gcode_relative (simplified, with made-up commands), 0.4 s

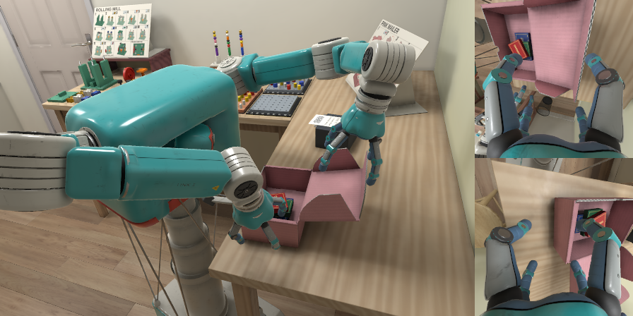R 394 -73 95, -14 38 -92, 42 86 29, 89, tips 0 -52 123, 51 0 123, 0 51 123, -51 0 123. L 506 97 202, -23 -10 -97, 39 90 -18, 118, tips 0 66 123, 66 0 123, 0 -65 124, -66 0 123. Base. Camera 749 -489 609, -59 62 -52, 76 64 -11

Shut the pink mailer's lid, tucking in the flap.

T1 G91 G1 X0.0 Y0.0 Z0.0 A0.0 B0.0 C0.0 S89.7
T2 G91 G1 X2.8 Y0.8 Z-0.4 A0.2 B0.2 C0.0 S117.7
